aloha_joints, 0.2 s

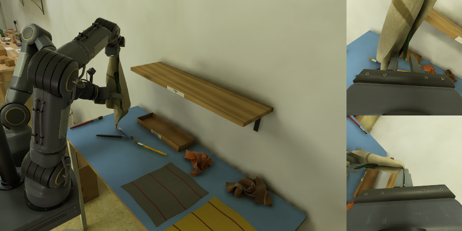R joints -30 8 9 86 -1 38 -108, 471 52 506, 57 68 -47, 30 36 88, 2. L joints -3 29 55 125 -106 80 135, 455 39 288, 90 10 -42, 25 -92 31, 29. Torso joints 522. Base. Camera -74 -911 784, 60 64 -48, 75 -66 6
[-0.059, 0.515, 0.968, 2.182, -1.850, 1.399, 2.353, 0.26, -0.532, 0.146, 0.155, 1.501, -0.011, 0.664, -1.888, 0.02, 0.522, 0.000, 0.000, 0.000]

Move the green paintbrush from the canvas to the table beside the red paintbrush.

[-0.046, 0.530, 0.976, 2.179, -1.865, 1.405, 2.352, 0.26, -0.531, 0.145, 0.156, 1.505, -0.009, 0.660, -1.890, 0.00, 0.523, 0.000, 0.000, 0.000]
